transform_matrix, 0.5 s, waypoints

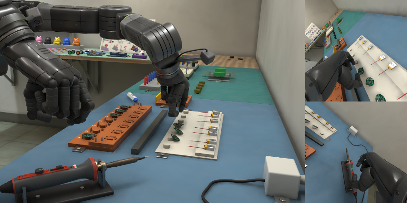R 467 -257 892, 0 0 -100, 100 0 0, 15, tips 17 26 107, 18 68 108, 6 43 74, -10 40 66, -22 39 60. L 603 113 817, 0 0 -100, -13 -99 0, 18, tips 17 -24 106, 17 -70 107, 7 -43 74, -10 -40 65, -21 -39 59. Base. Camera 726 -719 1066, -22 94 -25, 97 23 3
right matrix: 0.000 1.000 0.002 0.467 1.000 0.000 -0.002 -0.257 -0.002 0.002 -1.000 0.892; gripper: 0.015; thumb: 0.017 0.026 0.107; index: 0.018 0.068 0.108; middle: 0.006 0.043 0.074; ring: -0.010 0.040 0.066; little: -0.022 0.039 0.060
left matrix: 0.991 -0.134 0.000 0.603 -0.134 -0.991 0.000 0.113 0.000 0.000 -1.000 0.817; gripper: 0.018; thumb: 0.017 -0.024 0.106; index: 0.017 -0.070 0.107; middle: 0.007 -0.043 0.074; ring: -0.010 -0.040 0.065; little: -0.021 -0.039 0.059
base: 0.000 0.000 0.000

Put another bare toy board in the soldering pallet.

right little: -0.021 0.039 0.059
left matrix: 0.934 0.358 0.001 0.603 0.358 -0.934 0.003 0.113 0.002 -0.002 -1.000 0.797; index: 0.017 -0.069 0.107
